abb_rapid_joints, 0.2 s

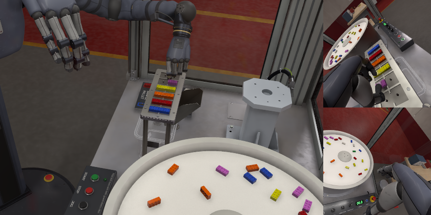R joints 118 10 -80 65 -102 94 -126, 610 -11 1380, 0 0 -100, 100 0 0, 96, tips 15 -12 123, 21 106 124, 4 106 125, -13 107 122, -28 104 102. L joints -11 58 29 93 95 -87 -62, 404 488 1000, 4 -6 -100, -60 80 -8, 12, tips 17 -28 106, 17 -66 108, 7 -43 74, -10 -40 66, -22 -39 60. Torso joints 783. Base. Camera 1146 -297 1721, -55 56 -62, 68 73 6
T_ROB_R: MoveAbsJ [118.1,10.2,-79.7,65.1,-101.6,94.1,-126.3], vmax, fine, tool0;
T_ROB_R: g_MoveTo 96.0;
T_ROB_R: Set_thumb [14.9,-12.0,123.1];
T_ROB_R: Set_index [21.1,105.6,124.2];
T_ROB_R: Set_middle [4.0,106.3,125.3];
T_ROB_R: Set_ring [-12.5,106.7,121.6];
T_ROB_R: Set_little [-28.1,104.3,102.2];
T_ROB_L: MoveAbsJ [-11.1,57.7,29.1,93.1,95.3,-86.6,-61.8], vmax, fine, tool0;
T_ROB_L: g_MoveTo 11.5;
T_ROB_L: Set_thumb [17.2,-28.1,106.4];
T_ROB_L: Set_index [17.4,-65.8,107.8];
T_ROB_L: Set_middle [6.6,-43.4,73.9];
T_ROB_L: Set_ring [-10.0,-40.2,66.1];
T_ROB_L: Set_little [-21.7,-38.9,59.6];
Set_torso [782.8];
Set_base [0.0,0.0,0.0];

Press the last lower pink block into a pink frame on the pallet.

T_ROB_L: MoveAbsJ [-11.2,56.1,27.9,92.0,94.2,-85.0,-64.0], vmax, fine, tool0;
T_ROB_L: g_MoveTo 10.2;
T_ROB_L: Set_thumb [17.2,-29.1,106.4];
T_ROB_L: Set_index [17.2,-65.3,107.5];
T_ROB_L: Set_middle [6.6,-43.7,73.5];
T_ROB_L: Set_ring [-10.0,-40.2,65.7];
T_ROB_L: Set_little [-21.5,-38.9,59.7];
